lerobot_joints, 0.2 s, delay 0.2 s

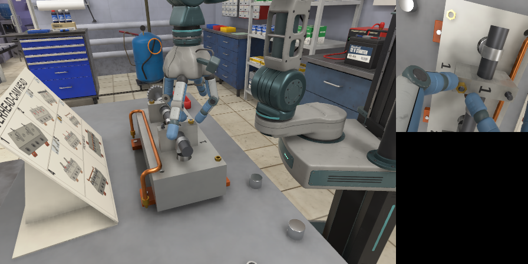R joints -18 -18 -9 110 0 79 46, 449 213 179, 0 0 -100, 98 -18 0, 20, tips 0 -20 157, 124 0 139, 0 19 158, -124 0 138. Torso joints 544. Base. Camera 386 738 413, 8 -88 -47, -100 -8 -3
{"j1.pos": -17.5, "j2.pos": -17.7, "j3.pos": -9.0, "j4.pos": 110.0, "j5.pos": 0.0, "j6.pos": 79.0, "j7.pos": 45.8, "grip.pos": 12, "thumb_x.pos": 0.0, "thumb_y.pos": -19.6, "thumb_z.pos": 157.4, "index_x.pos": 123.6, "index_y.pos": 0.0, "index_z.pos": 138.5, "middle_x.pos": 0.0, "middle_y.pos": 19.2, "middle_z.pos": 157.8, "ring_x.pos": -123.9, "ring_y.pos": 0.0, "ring_z.pos": 138.2, "t1.pos": 543.8, "forward.pos": 0.0, "left.pos": 0.0, "turn_left.pos": 0.0}

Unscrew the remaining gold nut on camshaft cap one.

{"j1.pos": -26.3, "j2.pos": -3.7, "j3.pos": -10.0, "j4.pos": 111.0, "j5.pos": -0.1, "j6.pos": 79.1, "j7.pos": 96.6, "grip.pos": 13, "thumb_x.pos": 0.0, "thumb_y.pos": -19.6, "thumb_z.pos": 157.4, "index_x.pos": 122.9, "index_y.pos": 0.0, "index_z.pos": 138.7, "middle_x.pos": 0.0, "middle_y.pos": 19.1, "middle_z.pos": 157.9, "ring_x.pos": -124.3, "ring_y.pos": 0.0, "ring_z.pos": 138.0, "t1.pos": 543.8, "forward.pos": 0.1, "left.pos": 0.0, "turn_left.pos": 0.0}
